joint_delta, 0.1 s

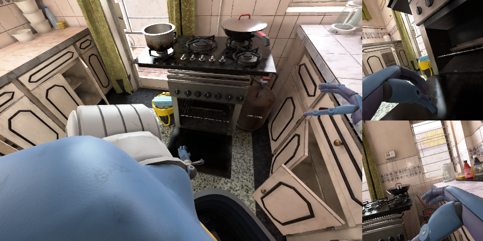R joints 75 29 -86 101 9 -7 123, 707 200 924, -15 92 -37, 89 29 35, 116, tips 15 -27 139, 23 111 142, 6 111 142, -11 111 137. L joints -22 12 3 89 -65 -63 140, 341 578 303, 44 45 -77, 14 -89 -44, 38, tips 15 -15 144, 23 -68 142, 6 -68 142, -10 -68 137. Torso joints 303. Camera 67 70 1344, 29 59 -75, 86 -51 -7

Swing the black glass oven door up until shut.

L466500469536548431560499t500500501i500499499m500500500r500500500
